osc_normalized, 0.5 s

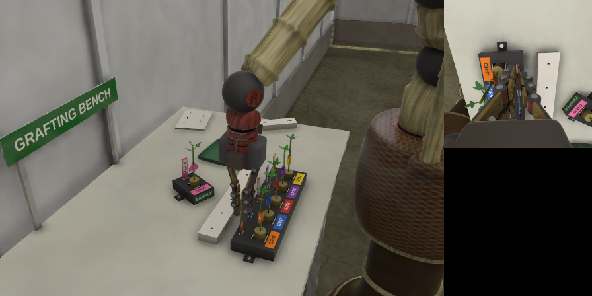R 250 593 97, 0 0 -100, 95 30 0, 8. Base. Camera -208 1210 669, 56 -68 -48, -77 -63 -1

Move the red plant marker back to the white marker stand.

[-0.001, -0.003, 0.542, -0.003, 0.003, 0.000, 0.27, 0.000, 0.000, 0.000]
